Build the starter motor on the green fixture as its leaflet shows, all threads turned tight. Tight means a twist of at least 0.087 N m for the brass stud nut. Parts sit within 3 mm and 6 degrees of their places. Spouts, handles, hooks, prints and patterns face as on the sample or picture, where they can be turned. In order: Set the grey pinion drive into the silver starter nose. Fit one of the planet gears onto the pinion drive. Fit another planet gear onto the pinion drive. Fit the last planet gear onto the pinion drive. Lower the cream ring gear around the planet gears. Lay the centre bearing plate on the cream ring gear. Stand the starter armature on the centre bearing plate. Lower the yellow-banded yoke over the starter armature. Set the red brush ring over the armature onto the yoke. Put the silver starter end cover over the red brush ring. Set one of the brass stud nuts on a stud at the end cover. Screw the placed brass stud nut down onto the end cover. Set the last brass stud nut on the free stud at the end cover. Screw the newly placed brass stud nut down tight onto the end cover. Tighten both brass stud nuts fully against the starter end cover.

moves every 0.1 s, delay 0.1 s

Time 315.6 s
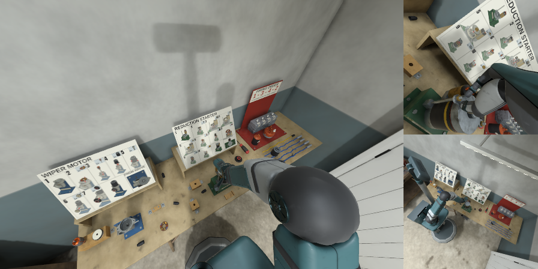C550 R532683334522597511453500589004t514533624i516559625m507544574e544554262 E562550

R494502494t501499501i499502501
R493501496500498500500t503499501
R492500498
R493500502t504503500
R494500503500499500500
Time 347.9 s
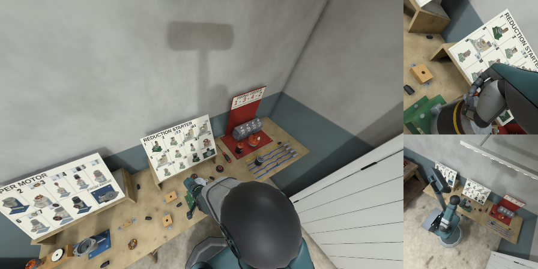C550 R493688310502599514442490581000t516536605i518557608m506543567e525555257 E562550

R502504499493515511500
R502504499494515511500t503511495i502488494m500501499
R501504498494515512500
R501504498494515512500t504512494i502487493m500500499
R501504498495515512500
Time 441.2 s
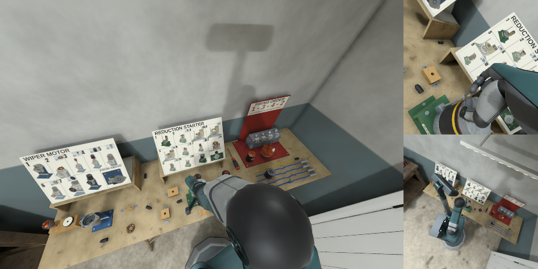C550 R494686310509599509439498579006t518532606i518563608m507543574e527553255 E562550

R500500500503489493500
R500500500503492495500
hold
hold
hold
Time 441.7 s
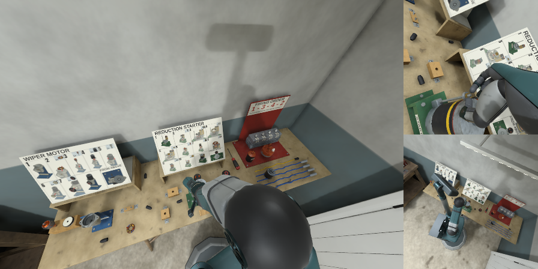C550 R494686311515598514430500571006t518532606i518562608m507543574e526553255 E562550

R500494500
R500488499
R501485499
R501487499
R500492501
hold
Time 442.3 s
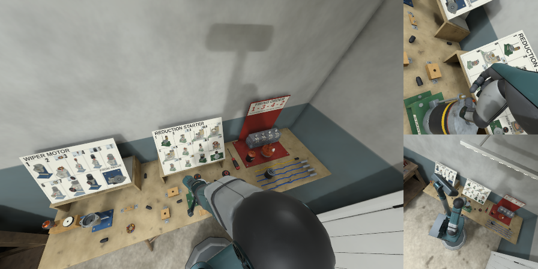C550 R494681311515598514430500571006t518532606i518562608m507543574e528550251 E562550

hold
hold
B499500499
B491500491
B476501476
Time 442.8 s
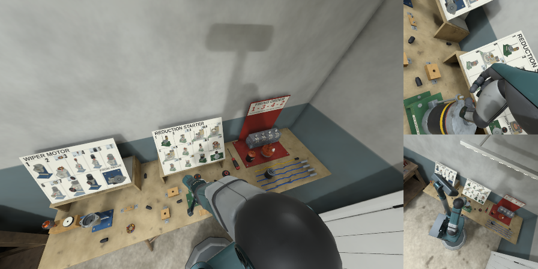C550 R494681311515598514430500571006t518532606i518562608m507543574e528550250 E562550

B460501459
R498499498 B450502449
B449502447
R502500501 B454502452
B467501466
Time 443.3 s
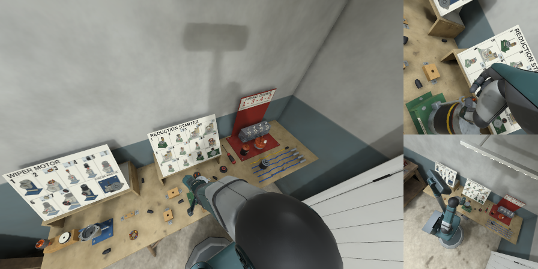C550 R495680311515598514430500571006t518532606i518562608m507543574e528549250 E562550

B484501484
R501500500
hold
hold
hold
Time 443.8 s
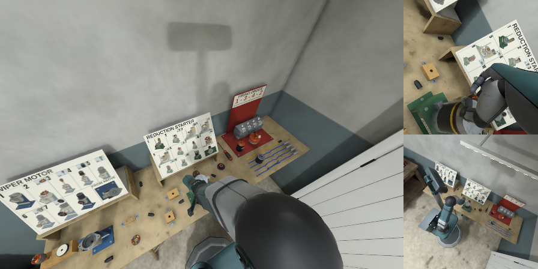C550 R494681310515598514430500571006t518532606i518562608m507543574e528549250 E562550

hold
hold
hold
hold
hold
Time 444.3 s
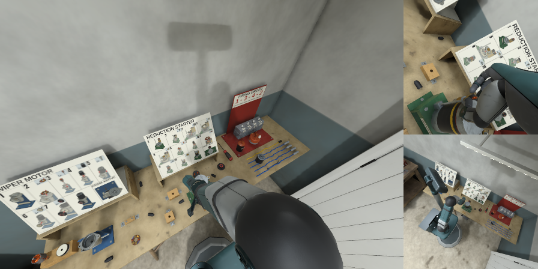C550 R494681311515598514430500571006t518532606i518562608m507543574e529549251 E562550

R502502504500501500500 B500500500
R504504509500502500500
R505508511500502500500
R504510510500502500500
R502511506
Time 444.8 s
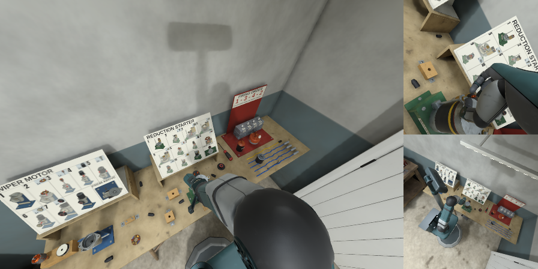C550 R496683314515598514431500573006t518532606i518562608m507543574e528552254 E562550

R501510502
R501506500
hold
hold
R500500500
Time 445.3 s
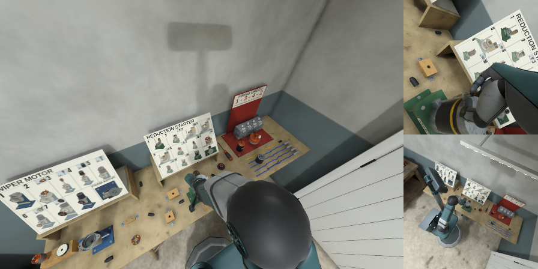C550 R496686315515598514432500573006t518532606i518562608m507543574e527554256 E562550

R500500500501500500500
R500500500502499500500
R501500500504497499500
R500501499507495499500
R500502499508494499500
R500502499508495499500
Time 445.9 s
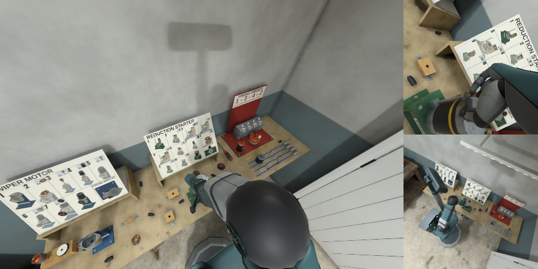C550 R496687315515596522428496570006t518532606i518562608m507543574e527555257 E562550

R500502499506496499500
R500502499
R500501500501499500500
hold
hold
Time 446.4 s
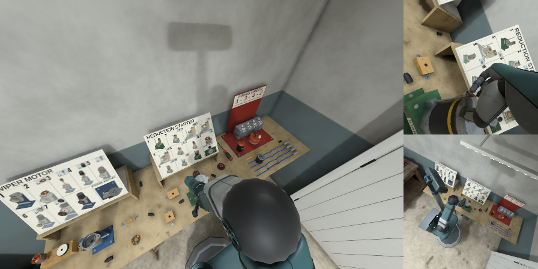C550 R496687315515594529425492565006t518532606i518562608m507543574e526556258 E562550

Rt500505500i501495500
hold
Ri501495500
Ri500495500
Ri500500499
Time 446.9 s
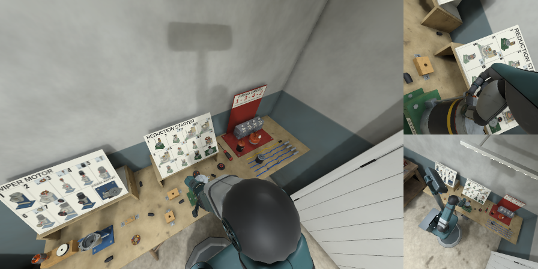C550 R496687316515594529425492566000t518536606i518557608m507543574e526556258 E562550

Rt500498500i500498499
Rt501500499i501497498m500500499
Rm500500497
Rt500502499i501495499
Rm500500497
Ri500496498
R501501499t500503499i500495498m500500498
R501503499t500503498i501495497
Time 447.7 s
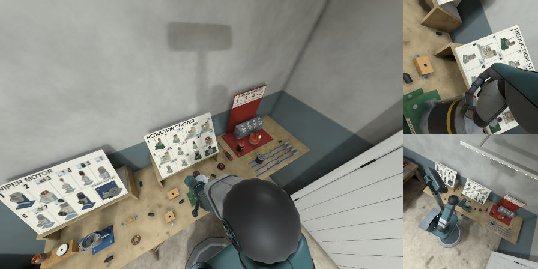C550 R496687316515594529425492566000t518536606i519556608m507543570e526556258 E562550

R501505499t500504498i501494497
R501505499499502501500
R501504499497504503500t501505498i501493497
R501504499495508505500t501506498
R501504499493510507500
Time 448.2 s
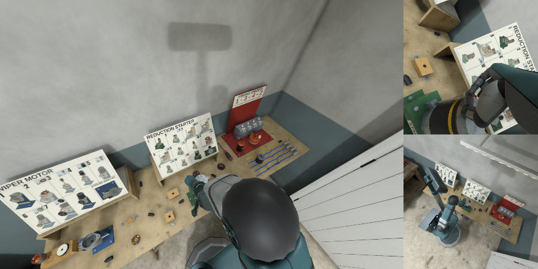C550 R496688316512596525429491570000t517536605i519556608m507543569e526556258 E562550

R502504499492512508500t502507497i502492496m500501499
R502504499492514509500
R502504499492515511500t503508496i502491495m500500499
R501504498493515511500
R501504498494515511500t503509496i501490494m500500499
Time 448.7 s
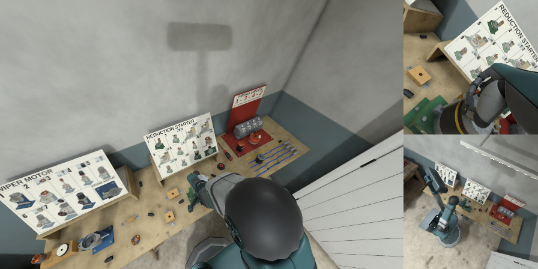C550 R495688315500599511450491586000t516536605i520556608m507544568e527556258 E562550

R501504498494515511500
R501504498494515512500t503510495i500488493m500500498
R501503498495515512500
R501503499496515513500t505511495
R502503499497515513500t506512495i501486492
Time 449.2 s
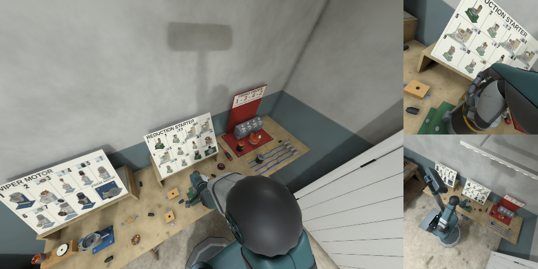C550 R495688315480598504477491597000t514536605i520557608m507544566e528557259 E562550

R502503499498514512500
R502504499498512511500t506513494i502485490m500501499
R502504499498509509500
R502504499499506506500t506514493i503484489m500501499
R502504499499504503500
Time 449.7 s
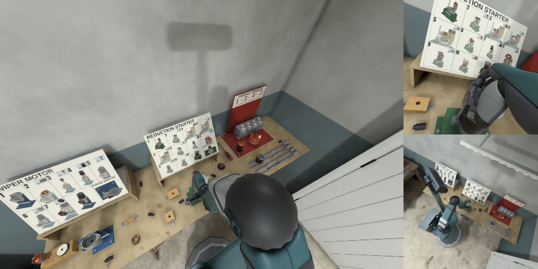C550 R494688315465593507496491599000t515536605i519557609m507545565e528558261 E562550

Rt507515493i503483488m500500499
hold
hold
R501501499t503508497i501491495
R501500499t499500500i501500500
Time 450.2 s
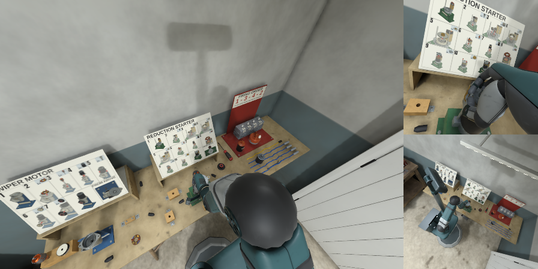C550 R495688315464593507497492600000t515536605i519557609m507545564e528558261 E562550

R502499499t500498501i501502500
R502499499500500500500t500495501i500504500
R501499500501497497500i499504500
R500499500501494494500t500499499
R499498500501489489500t501500499i499503499m500499505
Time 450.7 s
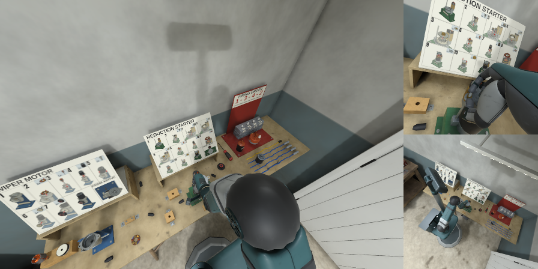C550 R495688314468594506493491599007t515532606i519561609m507545564e528557260 E562550

R499497500502485486500t502500500m500500506
R499497501502482483500i499501499m500500506
R499498501502480482500m499500505
R499499500503478481500m499499504
R499499500504478482500m500500502
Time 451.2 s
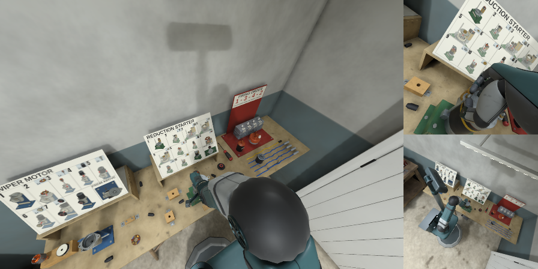C550 R496687315495600504459494591007t517532606i518563608m506544572e528555257 E562550

R499499500505479484500m500500502
R499499500505481487500t501500501
R499500499504485490500
R500500500503490493500
R500500500502495497500
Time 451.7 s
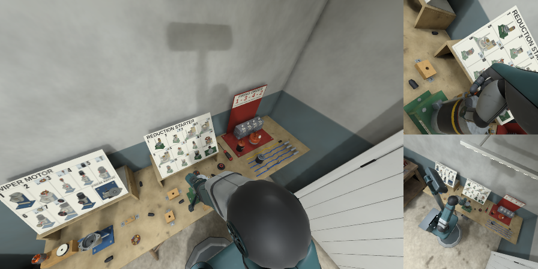C550 R496687315515598513433500574007t518532606i518563608m506544574e528554256 E562550

hold
hold
hold
R500500500502498500500
R500500499504496499500
R500500499507495499500
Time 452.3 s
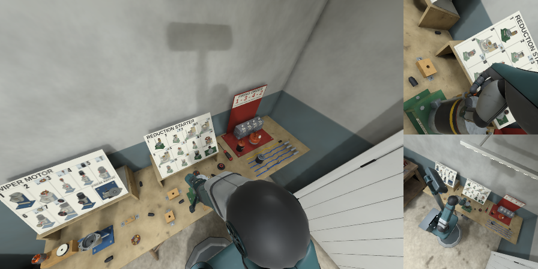C550 R496687315515597518430498572007t518532607i518563608m506544574e527554256 E562550

R500501499508494499500
R500502500507495499500
R500503500506496499500
hold
hold
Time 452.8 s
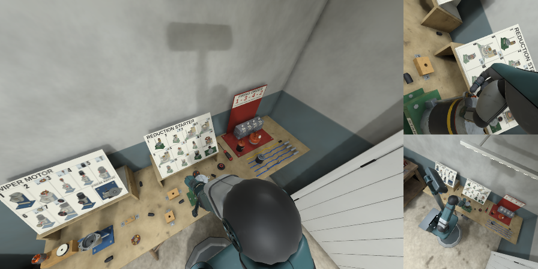C550 R496687315515594529425492565007t518532607i518563608m506544574e526556258 E562550

hold
Rt500505500i501495500
hold
Ri501495500
Rt499500500i501495500
Rt500496500i500499500
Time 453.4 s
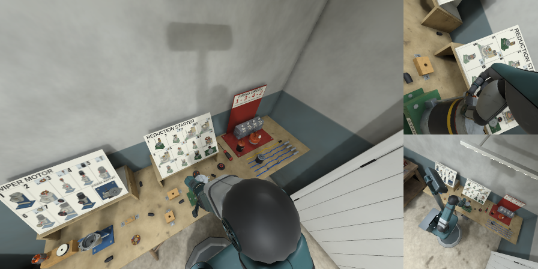C550 R496687316515594529425492565000t518536607i519558608m506544574e526556258 E562550

Rt500500498i500497498m500500499
Rm500500497
R501500499t500503498i500496498
Rm500500497
Rt500502500
Ri501496498m500500498
R501502499t500503499i501495498m500500498
R501504499t500504498i501494497
R501505499499501501500t501505498i501493497
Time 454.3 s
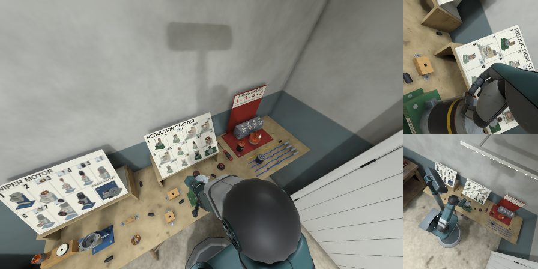C550 R496687316515594529425491566000t518536605i519557607m506544569e526556258 E562550

R501505499498503502500
R501504499496506504500t501506498
R501504499494509506500i501492497
R501504499492511507500t502507497m500500499
R501504499492513509500t502508497i502491496
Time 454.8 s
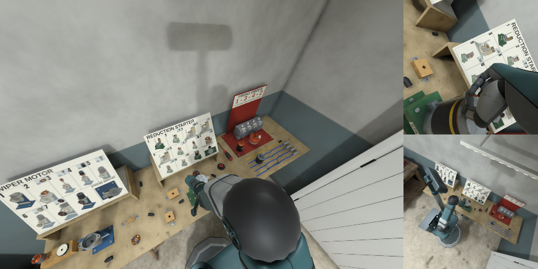C550 R496688316511597522432491573000t517536605i519557607m506544568e527556258 E562550

R502505499492515510500
R502505499493515511500t503509496i502490495m500500499
R501505499493515511500
R501505498494515511500t503510495m500500499
R501504498494515511500i502489494
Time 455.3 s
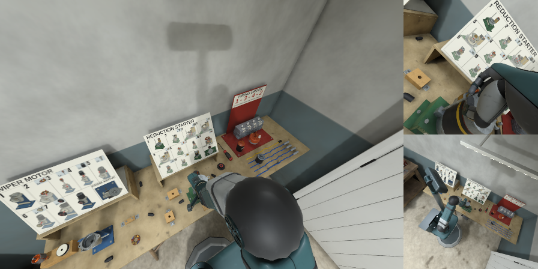C550 R495688315496600509455490589000t516536605i519556607m506544567e527556259 E562550

R501504498495515512500t504511495i502488494m500500499
R501504499496515512500
R501503499496515513500t505512495i497488493m500501499
R502503500497514513500
R503504500497513512500t506513493i502486490m500500499
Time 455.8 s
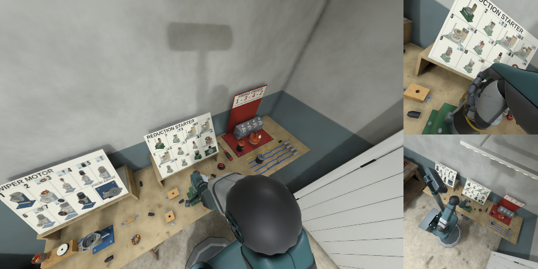C550 R495688315476597505482491598000t515536605i519557609m506544566e528557260 E562550

R503504499498511510500
R503504499499508507500
R502504499499505505500t506515492i503484489m500501499
hold
hold
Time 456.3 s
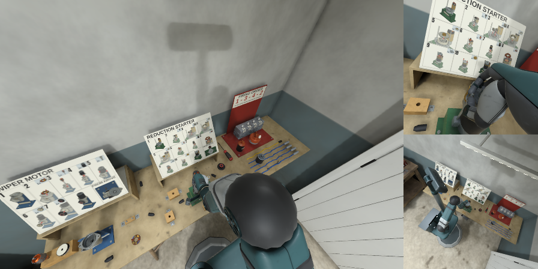C550 R494688315464593507497491600000t515536605i519557609m506545564e528558261 E562550

R502501500t505512495i502487492m500500499
R502499500t502504499i501495498m500499500
Rt500499500i500501500
R502499500500500500500t500497500i500504500m500500501
R501499499500497497500t499495501i499505500
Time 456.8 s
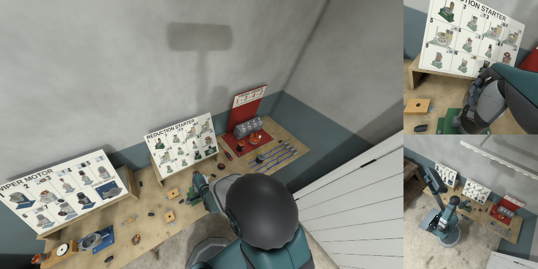C550 R495688315464593507497492600000t516536605i519557609m506544564e528558261 E562550

R500499499501494494500t499497500
R499498500501489490500t501499500i499503499m500499504
R500497501502485486500t502500500m500499507
R500497501502482483500t502499501m500499507
R499498500502479482500m500500505
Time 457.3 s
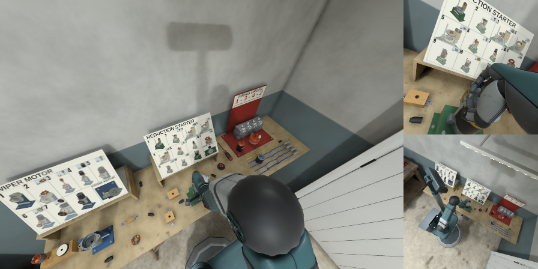C550 R495687315479598504478491597006t516532605i518563608m506544570e529555258 E562550

R499499500503478481500t501499501m500500503
R499499500504478482500
R499499500505479484500m500500501
R499499500505481487500
R499500500504486490500
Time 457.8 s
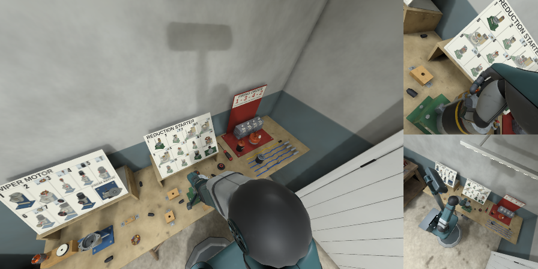C550 R496687315508599509442498581007t517531607i518563608m506543574e528554257 E562550

R500500500503490493500
hold
R500500499501498499500
hold
hold
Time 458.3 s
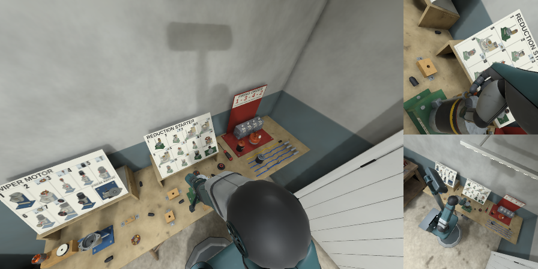C550 R496687315515598515432500573007t517531607i518563608m506543574e527554256 E562550

R500500500502499500500
R500500500504497499500
R500500499506495499500
R500501499508494499500
R500502500508495499500
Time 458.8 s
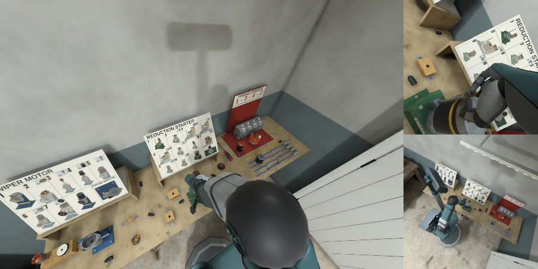C550 R496687315515596522428496569007t517531607i518563608m506543574e527555257 E562550

R500503500506496499500
hold
hold
hold
Rt500505500i500495500
hold
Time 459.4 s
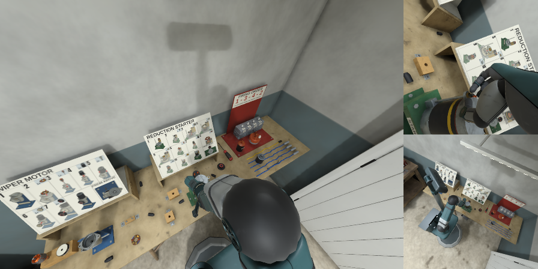C550 R496687316515595529425492565007t517531607i518563608m506543574e526556258 E562550

Ri500495500
Ri500500499
Rt500497499i500499499
Rt501500498i501496498m500500499
Rt501501498i501495498m500500497
hold
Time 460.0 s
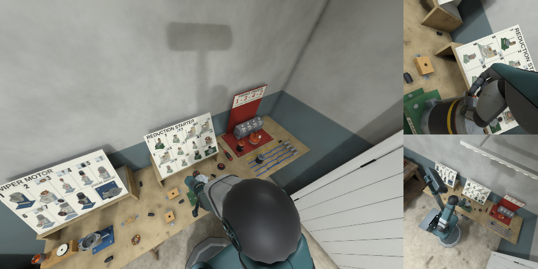C550 R496687316515595529425492566000t518535605i519557607m506543572e526556258 E562550

Rm500500497
Rt500502500i501496499
Rt500503499i501495498m500500497
R501501499t500504499i501494498
R501504499t500505498i501493497
R501505499500501501500
R501505499498503502500t500506498i501492497
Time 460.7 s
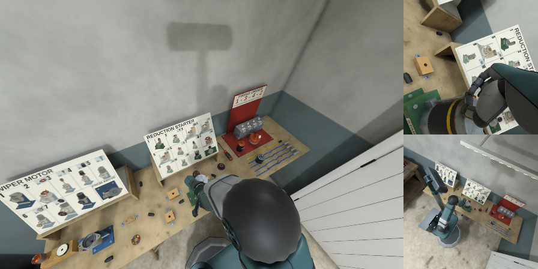C550 R496687316515594529425492566000t518536605i519557607m506544568e526556258 E562550

R501505499496506504500t501506497i501492496
R501505499494509506500t501507497i501491496
R501505499493511508500
R502505499492513509500t502508497i502491496
R502505499492514510500
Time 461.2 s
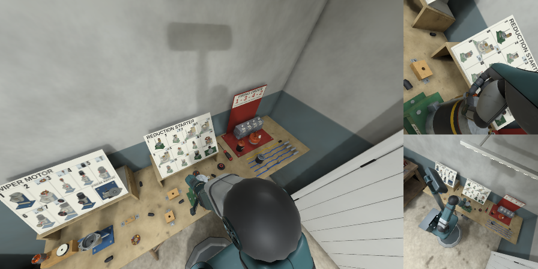C550 R495688316508598519436490576000t516535605i519557607m506543568e527556258 E562550

R502504499492515510500t503509496i502490496m500501499
R501504498493515511500
R501505498494515511500t503511495i501489495m500500498
R501505498494515512500
R501505498495515512500t504512494i502488494m500500499
